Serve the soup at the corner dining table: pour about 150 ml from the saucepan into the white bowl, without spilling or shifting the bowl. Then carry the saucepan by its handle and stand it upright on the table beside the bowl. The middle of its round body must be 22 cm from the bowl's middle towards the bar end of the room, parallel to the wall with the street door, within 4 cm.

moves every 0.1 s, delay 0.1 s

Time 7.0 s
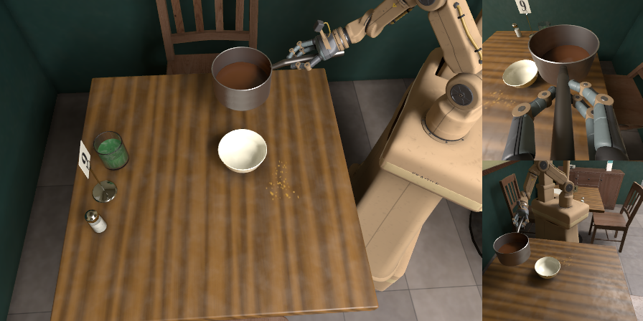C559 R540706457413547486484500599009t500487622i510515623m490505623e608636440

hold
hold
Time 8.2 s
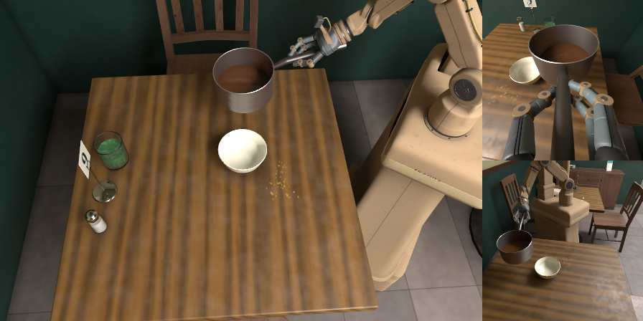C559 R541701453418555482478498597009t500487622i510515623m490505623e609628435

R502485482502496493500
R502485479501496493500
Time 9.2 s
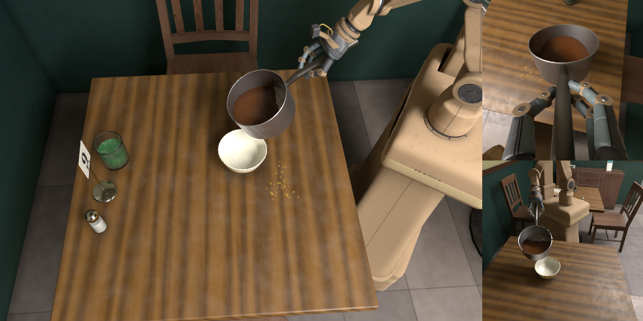C559 R545690431442580484471498596009t500487622i510514623m490505623e616616416

R506495480500502497500
R506496482500501498500
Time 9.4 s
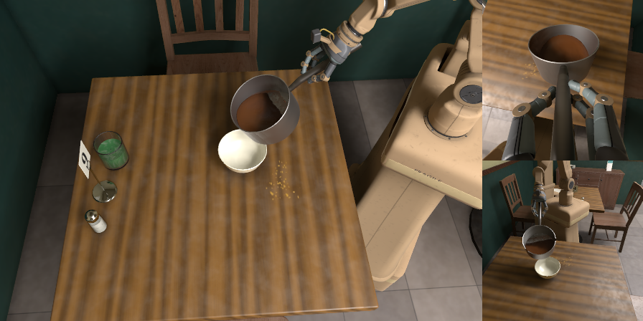C559 R547689426446583486472498596009t500487622i510514623m490505623e618615413

R505496484500501498500
R504497486500501499500
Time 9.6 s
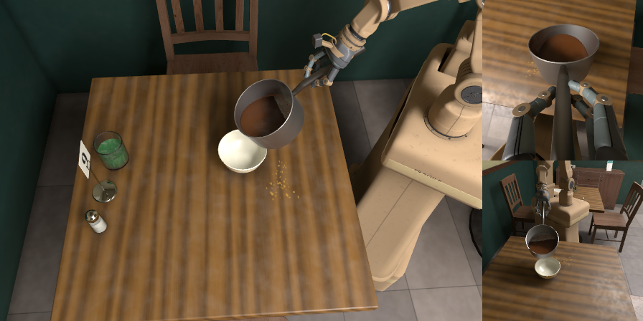C559 R548688422449585487473498596008t500487622i510514623m490505623e620614411

R503497489500501500500
R502497491499501500500
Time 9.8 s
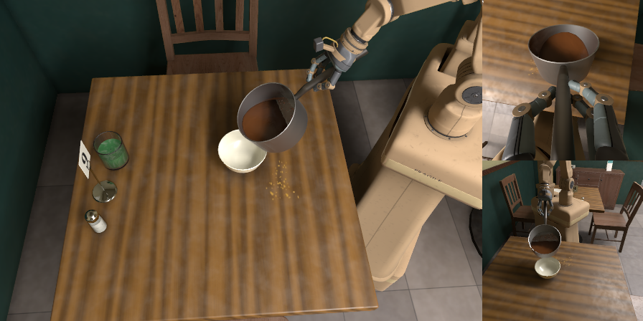C559 R549688419451587488474498596008t500487622i510514623m490505623e621613409

R501498494
R501498496499500501500
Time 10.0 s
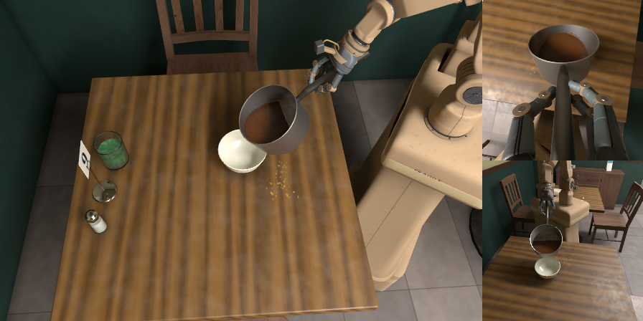C559 R550688417453587488475499597008t500487622i510514623m490505623e621613408

hold
R500498499500500502500
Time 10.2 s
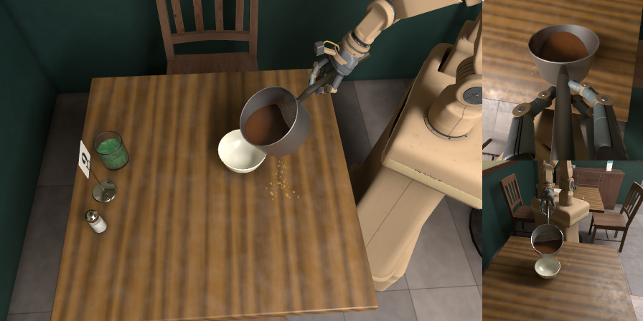C559 R550688417453588488475499597008t500487622i510514623m490505623e621613408

hold
hold
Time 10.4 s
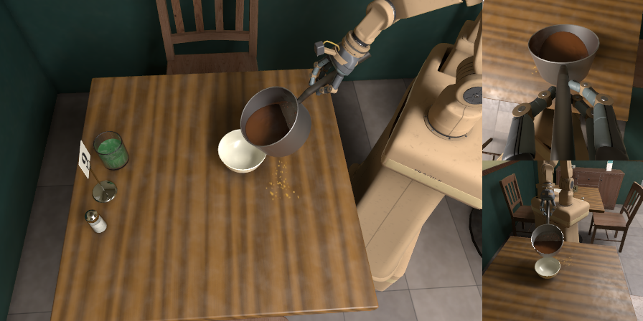C559 R550687416453588488475499597008t500487622i510514623m490505623e622613408

hold
hold
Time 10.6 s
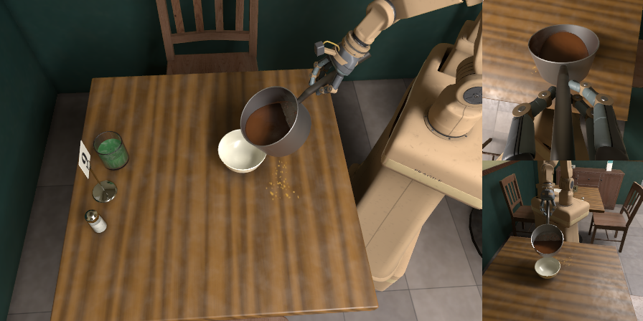C559 R550688416453588489475499597008t500487622i510514623m490505623e622613408

hold
hold
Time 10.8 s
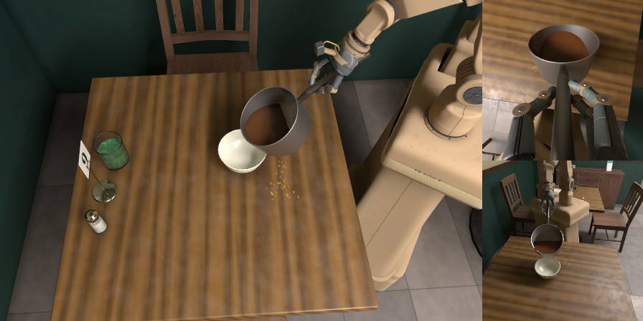C559 R550688416453588489475499597008t500487622i510514623m490505623e622613408

hold
hold
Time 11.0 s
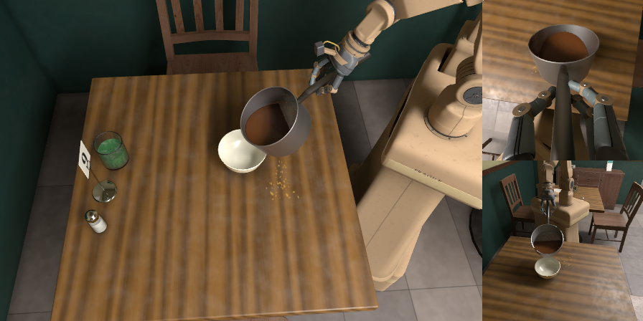C559 R550688416453588489475499597008t500487622i510514623m490505623e622613408

hold
hold
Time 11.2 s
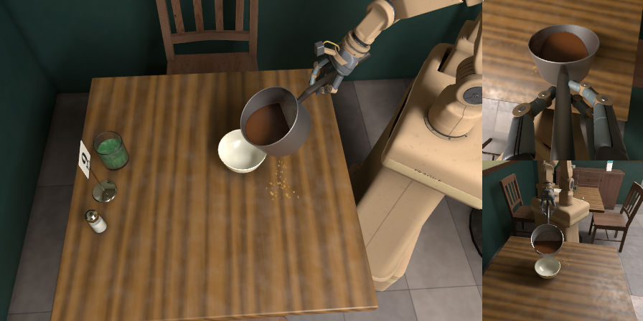C559 R550688416453588489475499597008t500487622i510514623m490505623e622613408

hold
hold
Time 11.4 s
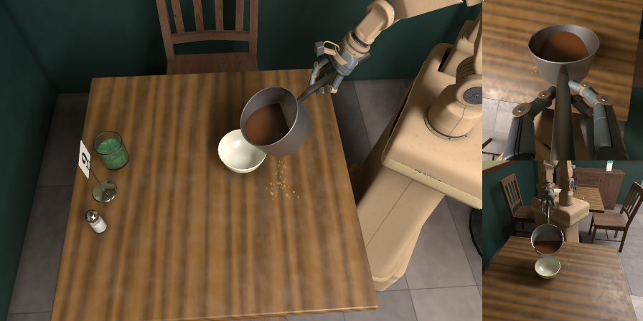C559 R550688416453588489475499597008t500487622i510514623m490505623e622613408

hold
R499498499500500501500t500522488i500479490m500486493
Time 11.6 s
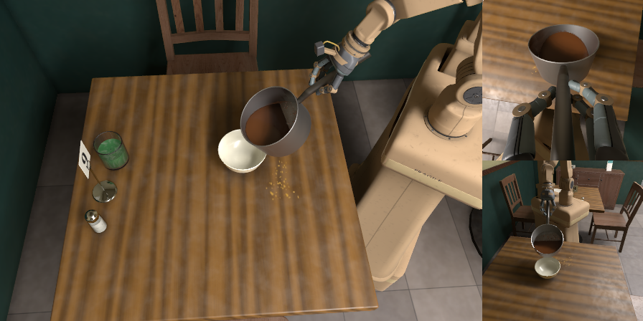C559 R550688416453588489475499597008t500487622i510514623m490505623e622613408

R497497499500501500500
R495495499499500499500
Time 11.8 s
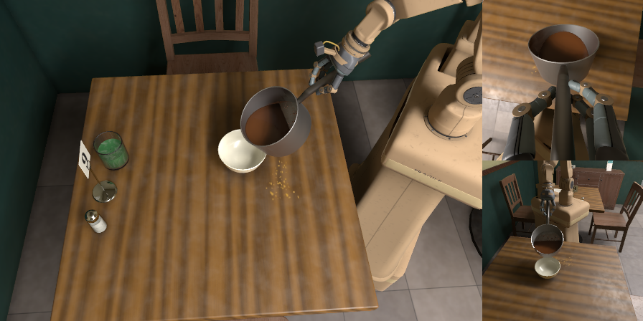C559 R550687416454588489475499597009t500487622i510514623m490505623e621613408

R494493499500500498500
R493492498500500497500
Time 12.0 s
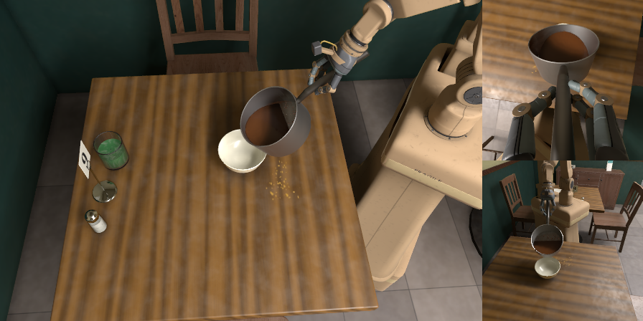C559 R549686416457589489475500597008t500487622i510514623m490505623e619614408

R492492497500500496500
R491492498501500496500
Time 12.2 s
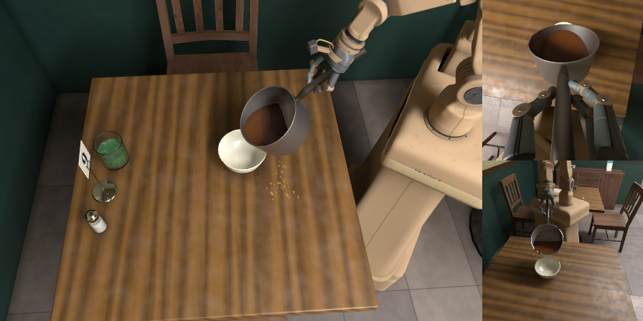C559 R548685416460591489475500597008t500487622i510514623m490505623e618614409

R491493499501501496500
R492493498500500496500
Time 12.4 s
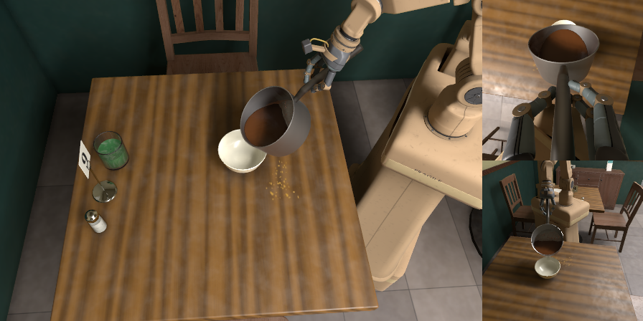C559 R545684416465593491475501597008t500487622i510514623m490505623e614616409

R492493498500500497500
R492494498501500497500
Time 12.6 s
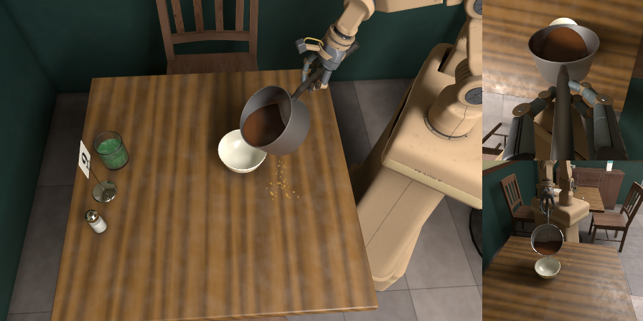C559 R544683415469595491476501597008t500487622i510514623m490505623e612616409

R493495498501500497500
R493495498501500498500
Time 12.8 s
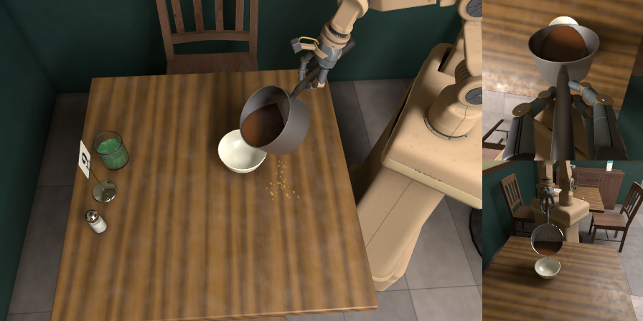C559 R542681415473596492476501597008t500487622i510514623m490505623e608618409

R493496498501500498500
R494496499500500498500
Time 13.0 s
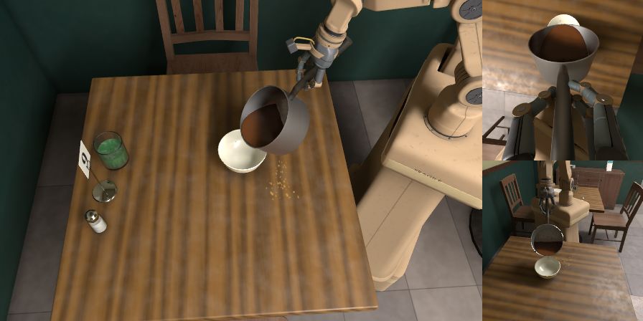C559 R541681414476597493476501597008t500487622i510514623m490505623e606619409

R494496499500500498500
R494496499501500498500
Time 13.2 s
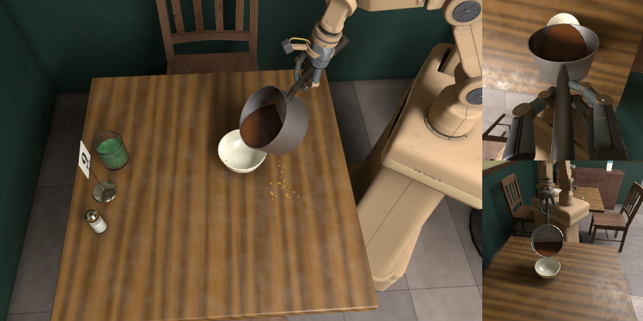C559 R540680414479598493476501597008t500487622i510514623m490505623e603621409

R494497498501500498500
R495498498500500499500
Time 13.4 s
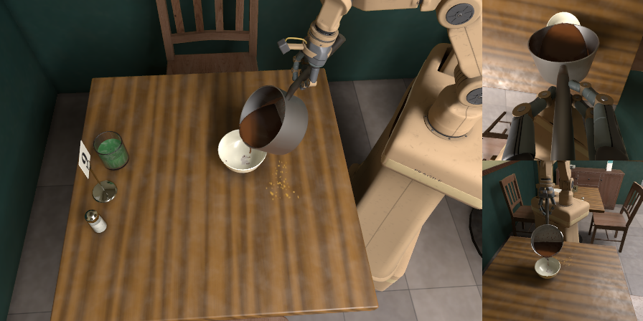C559 R539680414481598494476501597008t500487622i510514623m490505623e602622409

R495499499500500499500
R495498499500500499500
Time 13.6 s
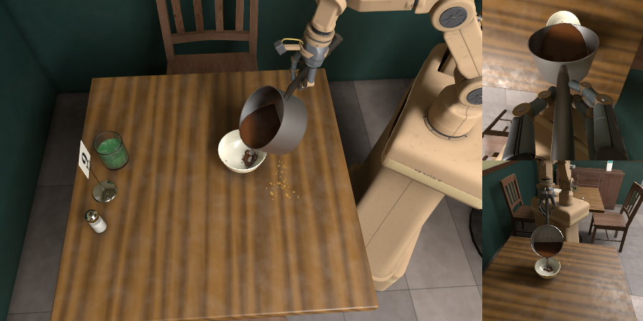C559 R538679414483598495476501597008t500487622i510514623m490505623e600623409

R495498499500500499500
R496498499500500499500
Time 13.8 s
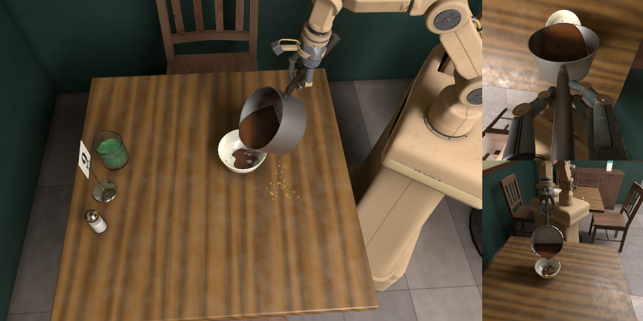C559 R536679413485599495476502597008t500487622i510514623m490505623e597626409

R497499499501500499500
R497499499
